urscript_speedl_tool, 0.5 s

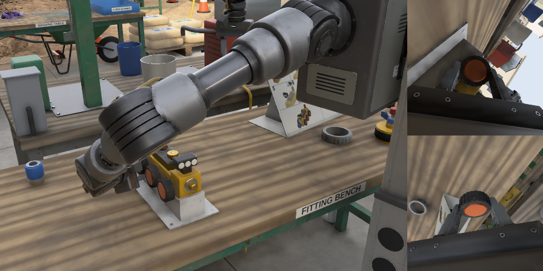R 94 351 1325, 0 100 0, -96 0 29, 55. L -180 551 994, 29 36 89, -25 -87 43, 54. Base. Camera 1448, -1 42 91, 100 1 0

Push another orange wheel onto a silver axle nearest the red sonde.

speedl(in_tool([0.001, 0.001, 0.000, 0.00, 0.00, 0.00]), a=5) # right
rq_move(150) # right
speedl(in_tool([0.007, 0.000, -0.006, 0.00, 0.00, 0.00]), a=5) # left
rq_move(153) # left
set_base([0.000, 0.000, 0.002])
